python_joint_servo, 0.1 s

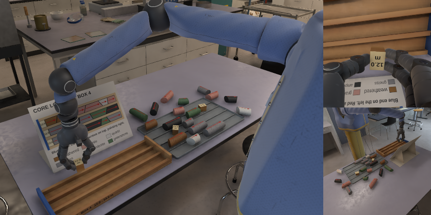R joints 96 8 -114 83 -67 8 106, 799 85 114, 0 0 -100, 50 86 -1, 23, tips 0 -23 176, 15 23 177, -15 23 178. Torso joints 739. Base. Camera 101 650 857, 42 -75 -51, -87 -49 0
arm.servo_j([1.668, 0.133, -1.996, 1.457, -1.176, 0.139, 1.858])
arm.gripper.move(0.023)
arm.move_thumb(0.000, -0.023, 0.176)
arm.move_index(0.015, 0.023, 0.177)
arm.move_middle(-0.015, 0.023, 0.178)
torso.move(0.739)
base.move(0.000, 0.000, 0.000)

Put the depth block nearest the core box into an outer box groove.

arm.servo_j([1.654, 0.029, -2.007, 1.329, -1.171, 0.169, 1.740])
arm.gripper.move(0.009)
arm.move_thumb(0.000, 0.005, 0.163)
arm.move_index(0.015, 0.002, 0.169)
arm.move_middle(-0.015, 0.000, 0.169)
torso.move(0.744)
